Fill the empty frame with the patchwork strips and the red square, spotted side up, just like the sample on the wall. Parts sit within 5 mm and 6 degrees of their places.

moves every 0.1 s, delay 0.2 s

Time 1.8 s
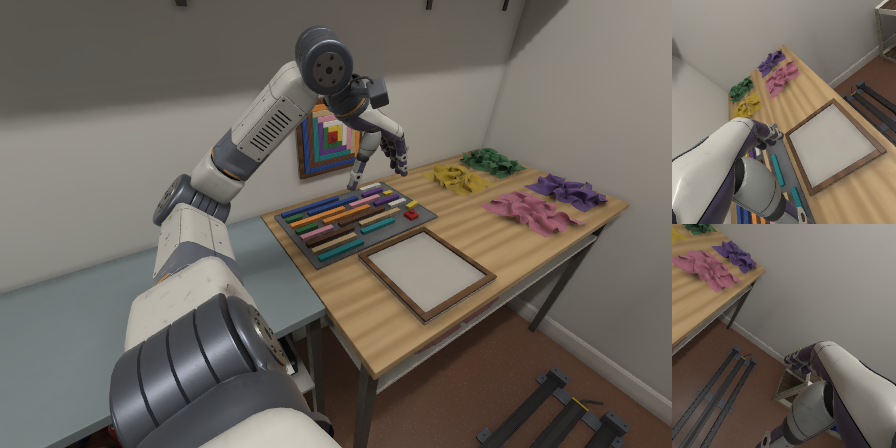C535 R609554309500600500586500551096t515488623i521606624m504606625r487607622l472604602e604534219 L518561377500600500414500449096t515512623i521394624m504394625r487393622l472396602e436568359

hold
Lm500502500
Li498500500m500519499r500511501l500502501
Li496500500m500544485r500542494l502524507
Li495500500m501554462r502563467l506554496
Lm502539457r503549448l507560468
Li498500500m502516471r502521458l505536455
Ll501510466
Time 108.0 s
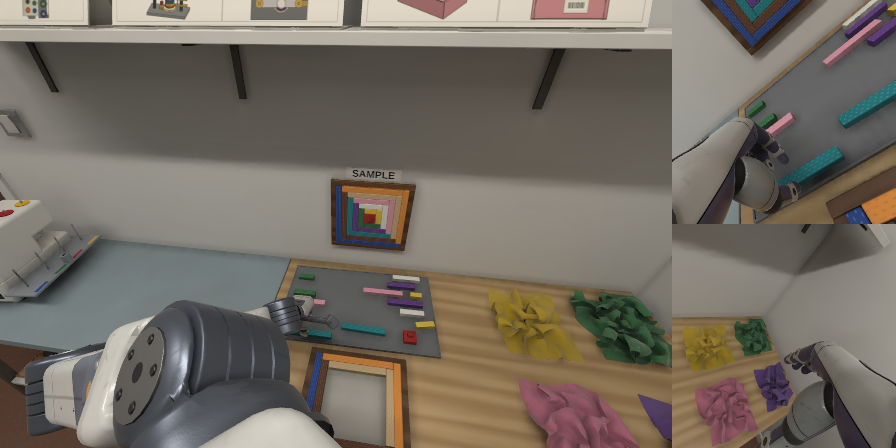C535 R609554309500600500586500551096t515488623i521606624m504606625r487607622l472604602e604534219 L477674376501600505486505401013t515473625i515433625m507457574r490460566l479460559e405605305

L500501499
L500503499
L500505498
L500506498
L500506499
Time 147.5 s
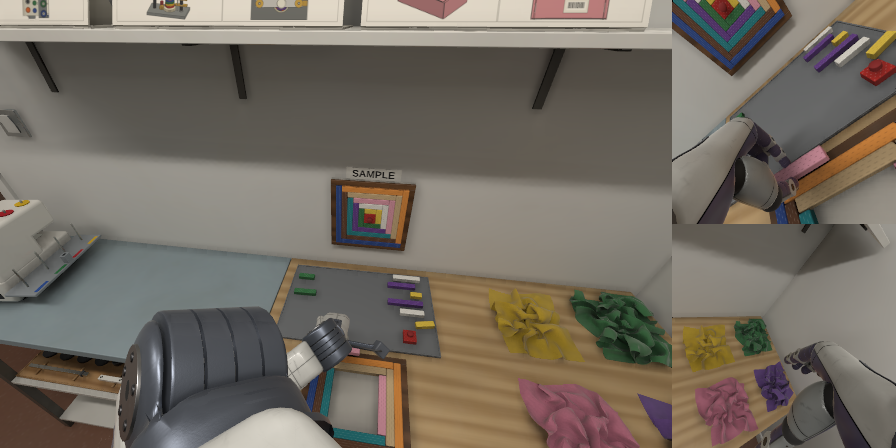C535 R609554309500600500586500551096t515488623i521606624m504606625r487607622l472604602e604534219 L501669355497600505485505401005t515468624i516440625m506455562r490457556l478458551e429631281

L513508476e504502496
L508507486t501490497i502511496e501500501
L503504494t501491498i502510497
Lt501492498
Lt501491498
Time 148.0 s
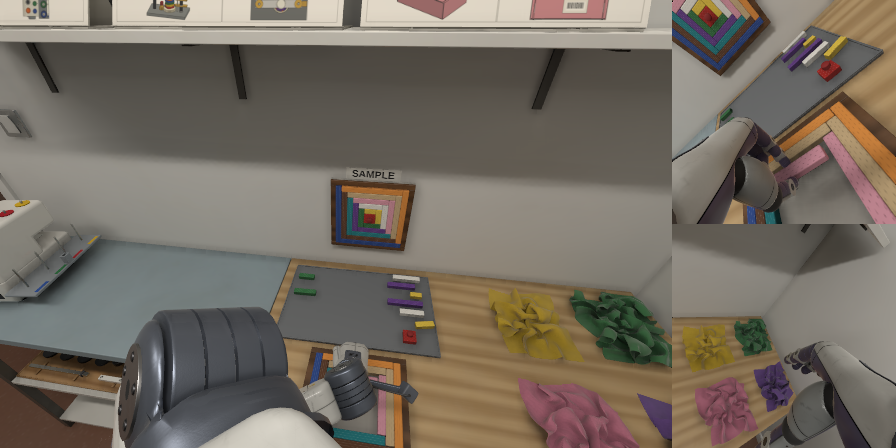C535 R609554309500600500586500551096t515488623i521606624m504606625r487607622l472604602e604534219 L509672339496600506485505401005t515467624i515440625m506455562r490457556l478458551e430631280

hold
L501500500
L501501501t501492498i501508498
L500503501500499499500
L500505501t501493498i500507498m500500501
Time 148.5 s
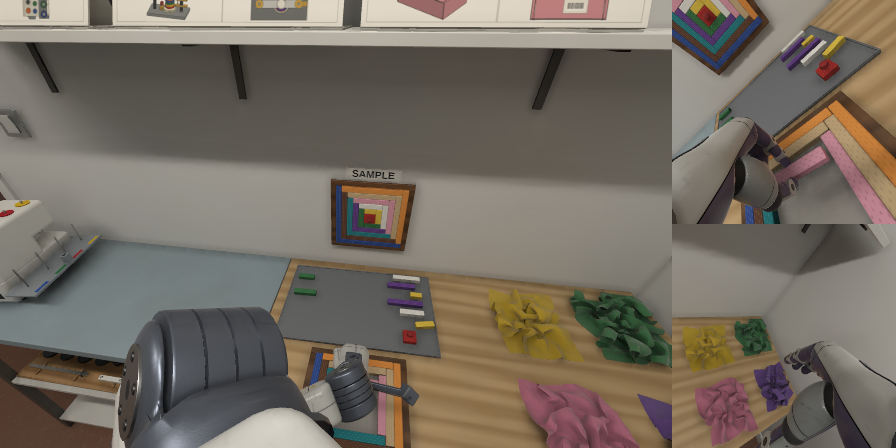C535 R609554309500600500586500551096t515488623i521606624m504606625r487607622l472604602e604534219 L509673339496600505485505401006t515468624i516440625m506455562r490457556l478458551e429631280

L500505500t501494499i500506498r500500501l500501501
L501504500t501495499i500505498m500500502r500501502
Lt501496499i501504499m500500503r500501502l501501502
L501503500499500499500m500501503r500501502l501501502
L500505500499500498500t501495498i501505498
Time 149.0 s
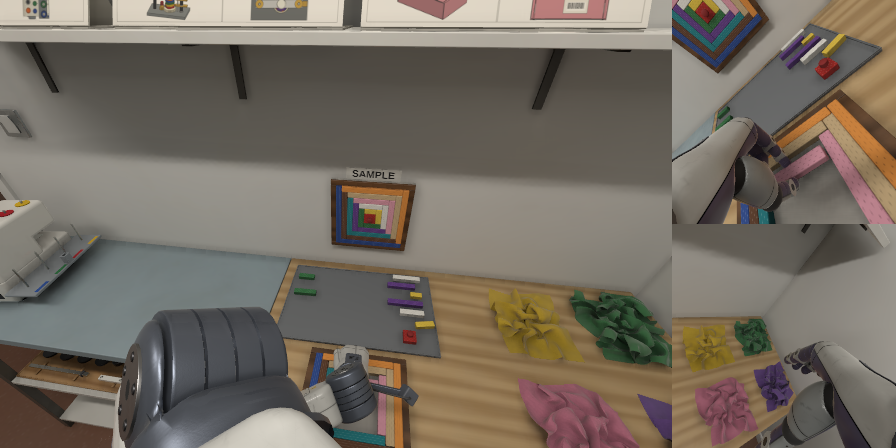C535 R609554309500600500586500551096t515488623i521606624m504606625r487607622l472604602e604534219 L509675339497600505486505401006t515468624i515439625m506455563r490457557l478459552e430631280

L499506500500500498500i500506498
L499506499500500497500t501494499i501507498
L499506500t501489497i502511497m500499499r500500499l500499500
L499504500500500498500t501487496i502513496m500499498r500499498l500499499
L500502500500500499500m500499498l500499498
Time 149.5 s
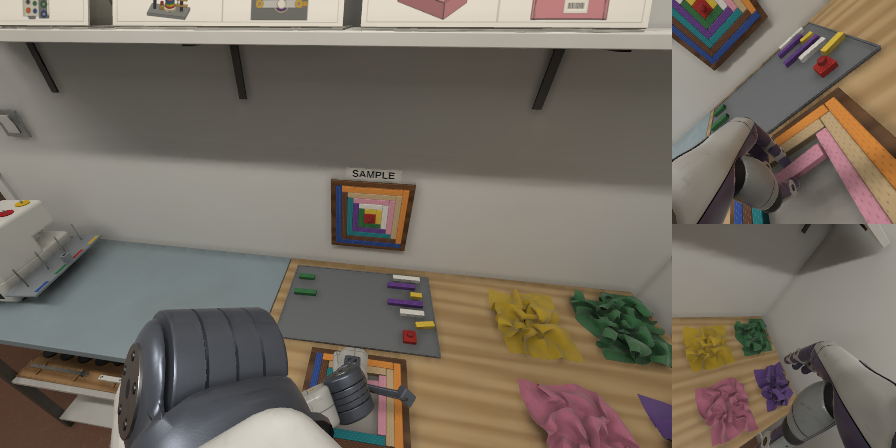C535 R609554309500600500586500551096t515488623i521606624m504606625r487607622l472604602e604534219 L509677339500600505486505401005t516468624i516439625m506456566r490458559l479460553e429630279

Lt501488497m500500498r500499498
Lt501489497i502511496
Lt501491498i502509498m500500499
Lt500497499i500503499m500500501
Lt500501500i499499500r500500501
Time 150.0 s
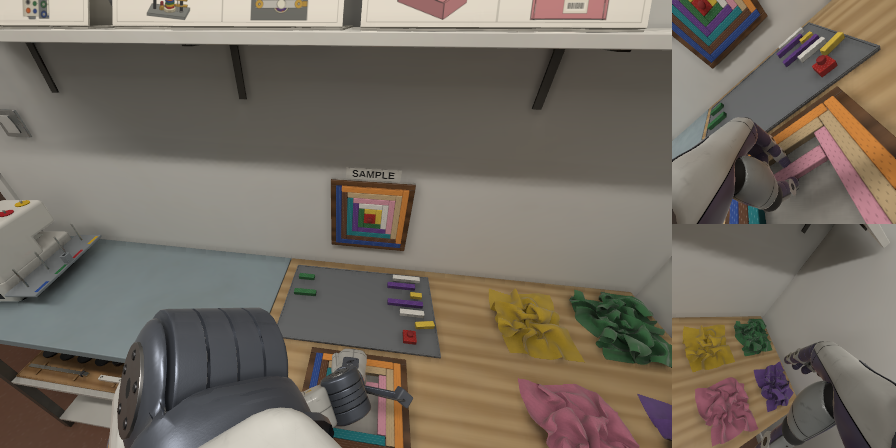C535 R609554309500600500586500551096t515488623i521606624m504606625r487607622l472604602e604534219 L509678339501600504486505401006t515468624i516439626m507455564r490457556l478459551e428630278

Lt500503500i499497500
Lt500504500i500496500
hold
Li500497500m500500502r500501502l500501502
Lm500502504r499500503l500501503
Lm500502505r500502505
L500499499506500500500t500501500m500502504r500500504l501502503
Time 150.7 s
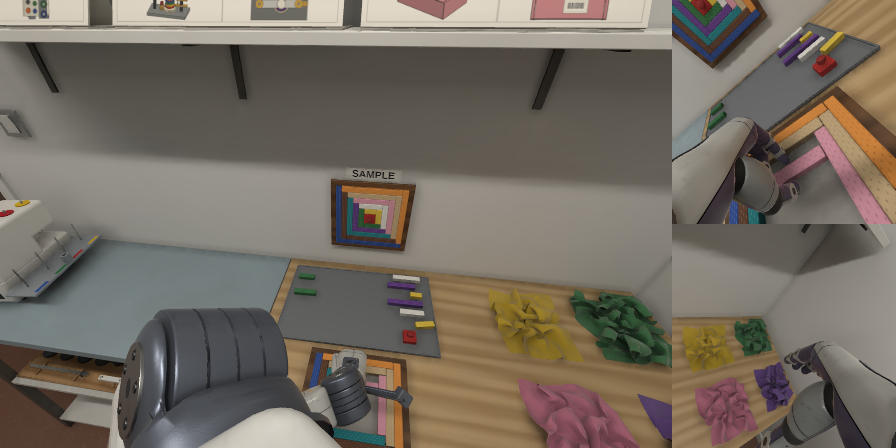C535 R609554309500600500586500551096t515488623i521606624m504606625r487607622l472604602e604534219 L509678339501600504486505401012t515472624i515434626m507456565r490458558l478459553e428630278

L500498498513500499500m500501503r500500502l501502503e492495494
L500498497516501498500m500500502r500500502l501501503e488492498
L499498498517501498500m500500502r500500502e489493496
L499499498517500498500l500500502
L500499498516500498500m500499502r500501501e496497493
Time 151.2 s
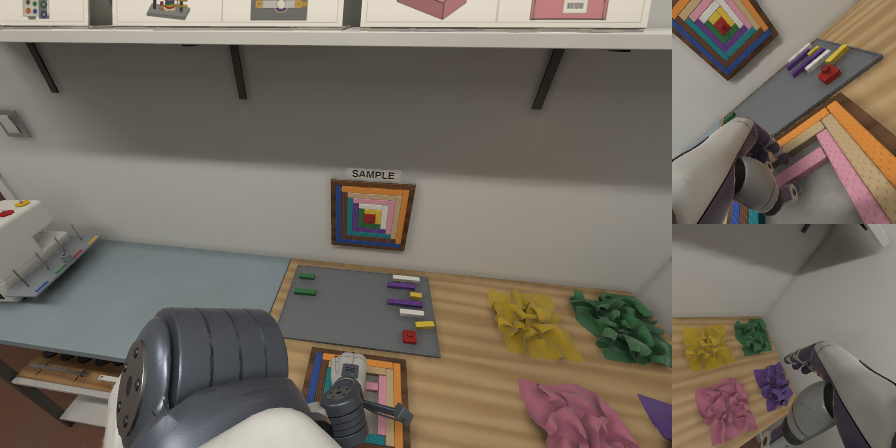C535 R609554309500600500586500551096t515488623i521606624m504606625r487607622l472604602e604534219 L509677339503598521485522403012t515473624i515433626m507458571r490459564l479461557e426628277

L502499504510501498500r500501501
L503499512504501499500r500501501l500499501
L502500516m499499501
L501500514
L501500507m500499501
